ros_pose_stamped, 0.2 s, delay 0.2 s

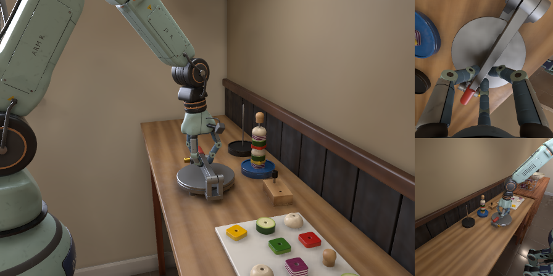R 421 118 930, 11 -1 -99, -98 15 -11, 18, tips 0 -17 147, 13 10 144, -16 11 144. Base. Camera 151 -691 1311, 31 88 -35, 94 -34 -2
pose: {position: {x: 0.4215, y: 0.1176, z: 0.9297}, orientation: {x: -0.649, y: 0.758, z: -0.039, w: 0.038}}
gripper: {position: 0.0182}
thumb: {thumb_x: 0.0000, thumb_y: -0.0166, thumb_z: 0.1467}
index: {index_x: 0.0125, index_y: 0.0097, index_z: 0.1440}
middle: {middle_x: -0.0155, middle_y: 0.0105, middle_z: 0.1444}
base: {forward: 0.0000, left: 0.0000, turn_left: 0.000}

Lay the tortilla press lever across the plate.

pose: {position: {x: 0.4213, y: 0.1177, z: 0.9298}, orientation: {x: -0.649, y: 0.758, z: -0.039, w: 0.038}}
gripper: {position: 0.0288}
thumb: {thumb_x: 0.0000, thumb_y: -0.0218, thumb_z: 0.1460}
index: {index_x: 0.0176, index_y: 0.0118, index_z: 0.1442}
middle: {middle_x: -0.0206, middle_y: 0.0125, middle_z: 0.1444}
base: {forward: 0.0000, left: 0.0001, turn_left: 0.000}
